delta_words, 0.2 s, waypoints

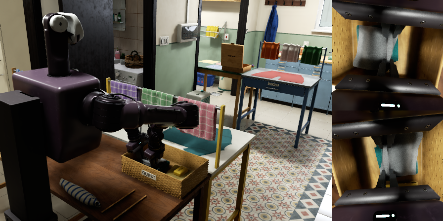R -39 785 1334, -4 96 27, 60 -20 77, 9. L -104 785 1384, 27 96 3, -60 19 -78, 9. Base. Camera 839, 1 34 94, 100 -3 0

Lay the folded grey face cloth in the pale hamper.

R left 3 down 1 near 6 tipnear 2 tipleft 1 close 2 L left 5 down 2 near 6 tipnear 1 tipleft 1 close 2 B500500500
